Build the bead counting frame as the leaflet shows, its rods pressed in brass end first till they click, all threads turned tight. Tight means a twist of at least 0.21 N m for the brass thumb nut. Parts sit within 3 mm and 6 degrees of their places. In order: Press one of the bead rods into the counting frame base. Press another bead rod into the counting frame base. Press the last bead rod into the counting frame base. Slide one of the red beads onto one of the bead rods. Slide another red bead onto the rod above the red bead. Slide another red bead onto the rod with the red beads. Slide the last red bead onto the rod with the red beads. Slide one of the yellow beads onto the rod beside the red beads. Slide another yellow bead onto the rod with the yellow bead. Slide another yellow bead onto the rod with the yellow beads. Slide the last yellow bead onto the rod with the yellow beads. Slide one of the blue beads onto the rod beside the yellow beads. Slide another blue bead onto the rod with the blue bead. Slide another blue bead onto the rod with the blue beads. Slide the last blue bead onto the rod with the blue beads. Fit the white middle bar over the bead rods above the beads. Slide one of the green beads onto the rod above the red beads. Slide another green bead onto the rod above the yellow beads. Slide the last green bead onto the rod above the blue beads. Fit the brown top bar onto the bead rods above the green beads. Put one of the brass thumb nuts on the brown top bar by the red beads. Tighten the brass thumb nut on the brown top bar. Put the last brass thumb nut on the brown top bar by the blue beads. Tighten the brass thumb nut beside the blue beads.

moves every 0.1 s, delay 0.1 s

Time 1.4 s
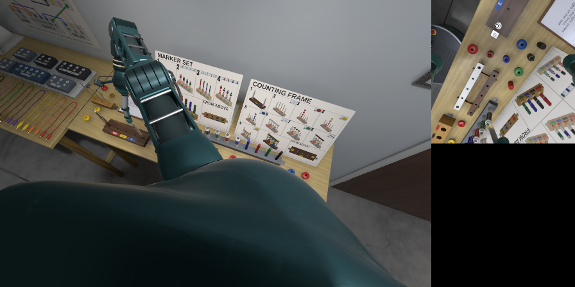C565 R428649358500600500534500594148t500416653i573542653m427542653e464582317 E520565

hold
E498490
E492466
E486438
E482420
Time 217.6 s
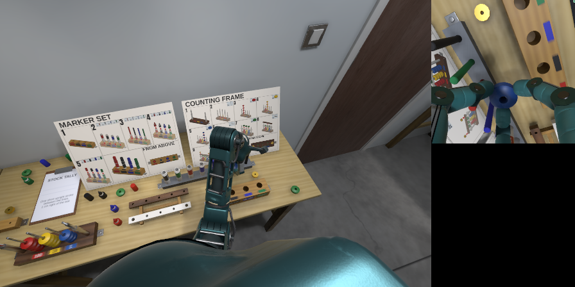C552 R513657340501600502440502420028t500479651i520511652m480511651e496643276 E465552

R432493483500486500500
R432493483500485500500
R432494483500485501500
R433494482501486501500
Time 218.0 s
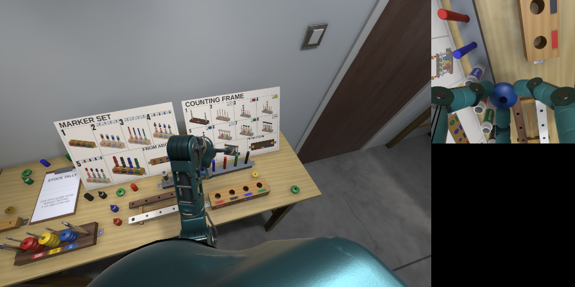C552 R480653333501600503461503408028t500479651i520511652m480511651e482645271 E465552

R433493481501486501500
R433492480501486501500
R433492481501486501500
R434492480501486501500
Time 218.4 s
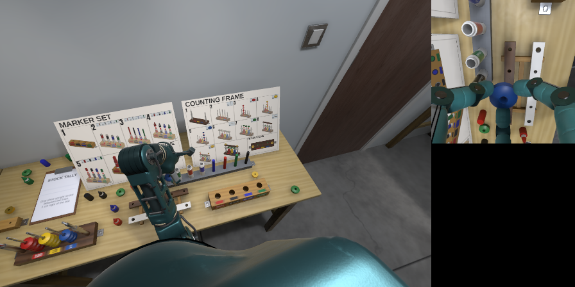C552 R455650326500600505478505403028t500479651i520511652m480511651e473644269 E465552

R435491479501486501500
R436489477501486501500
R436487476500487501500
R438486474500487500500
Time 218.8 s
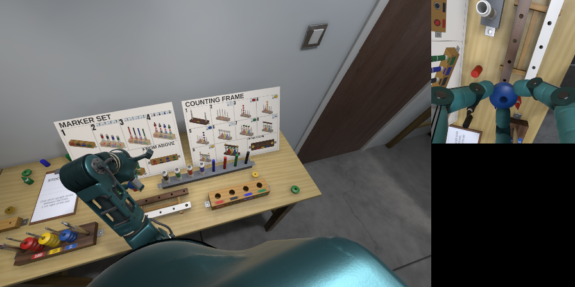C552 R423646315498600507502507400028t500479651i520511652m480511651e455639267 E465552

R439485471499487500500
R441485468498488500500
R443485466498488500500
R446488462497488499500
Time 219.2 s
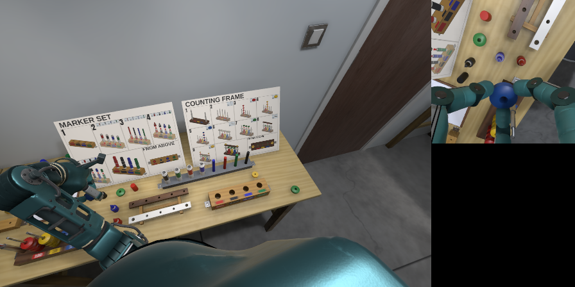C552 R400640304498600505518506402028t500479651i520511652m480511651e443633264 E465552

R450492461497490499500
R459501465497492499500i488494495m512495495
R470510472498493500500i488494495m512495495
R484514485i488494495m512495495
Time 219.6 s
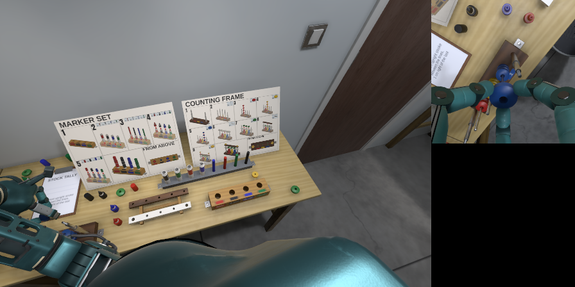C552 R379637288500600501533501406028t500479651i520511652m480511651e431624257 E465552

R495513495499499501500i488495495m512495495
R500508500i488495495m512495495
R501503501i488495495m512495495
Ri488495495m512495495
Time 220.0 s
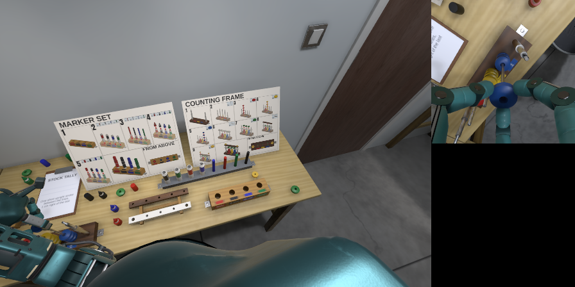C552 R374642284500600500536500407028t500479651i520511652m480511651e431625254 E465552

Ri488495495m512495495
R500501500i488495495m512495495
R500506500i488495495m512495495
R500512500i488495495m512495495
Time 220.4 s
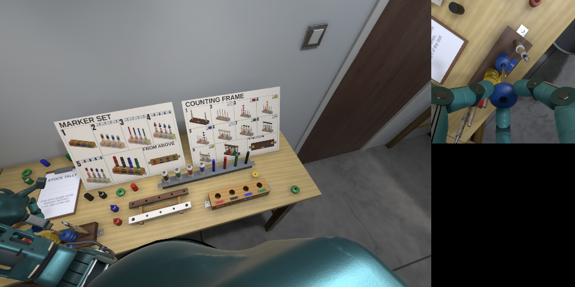C552 R374643284500600500536500407028t500479651i520511652m480511651e431625254 E465552

R500517500i488495495m512495495
R500521500i488495495m512495495
R501529500i488495495m512495495
R500535500t500506498i491496497m509496497
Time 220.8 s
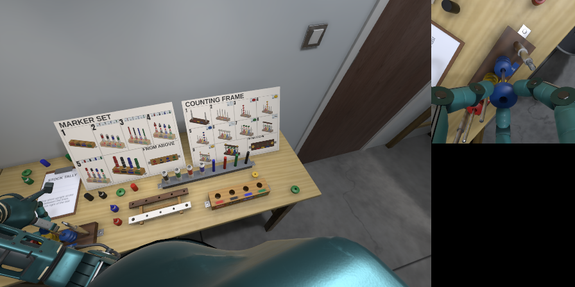C552 R374651284500600500536500407028t500479651i520511652m480511651e434628254 E465552

R500535500t500502499i497499499m503499499
R500530500t500499500i501500500m499500500
R500522500t500499500
R501513500t500498500i501501500m499501500
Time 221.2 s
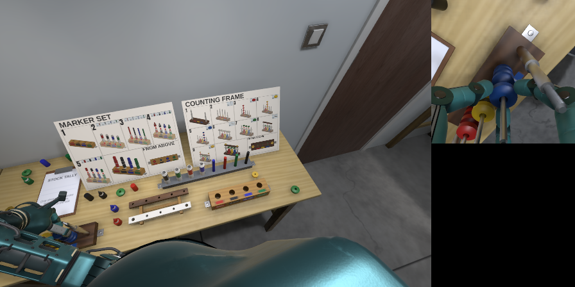C552 R374665284500600500536500407031t500477652i521512652m479512652e439633252 E465552

R500505500t500498500i502501500m498501500
Rt500495500i505503500m495503500
R500500500t500494500
hold
